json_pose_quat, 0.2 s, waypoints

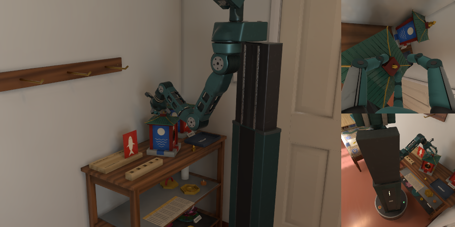R 111 -535 254, -55 -56 -62, -84 38 39, 50, tips 0 -34 152, 29 16 152, -29 16 152. Base. Camera 1048 1234 782, -47 -84 -26, -87 49 -1
{"arm": {"position": [0.111, -0.535, 0.254], "rotation": [0.433, 0.552, -0.710, 0.061], "gripper": 0.050, "thumb": [0.000, -0.034, 0.152], "index": [0.029, 0.016, 0.152], "middle": [-0.029, 0.016, 0.152]}, "base": [0.000, 0.000, 0.000]}

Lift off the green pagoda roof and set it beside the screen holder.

{"arm": {"position": [0.111, -0.535, 0.248], "rotation": [0.433, 0.552, -0.710, 0.062], "gripper": 0.054, "thumb": [0.000, -0.035, 0.153], "index": [0.030, 0.018, 0.153], "middle": [-0.031, 0.018, 0.153]}}
